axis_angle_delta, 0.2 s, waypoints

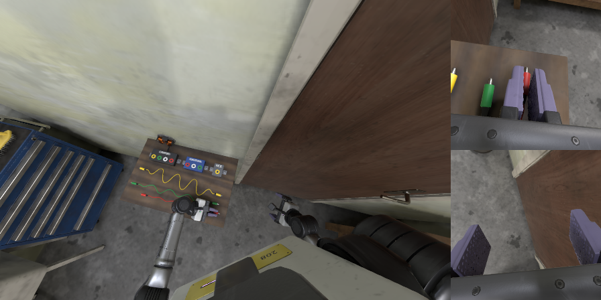R 115 -249 83, 47 9 -88, 72 -61 33, 94. L 196 48 32, -48 -70 -53, -81 58 -4, 10. Base. Camera 210 -20 856, 32 -12 -94, -36 -93 0

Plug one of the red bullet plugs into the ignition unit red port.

right position: 0.0 0.0 0.0
left position: 0.3 0.1 2.8; rotation: 0.19 -0.78 -0.59 7.6; gripper: 0.0
base: 0.0 0.0 0.0
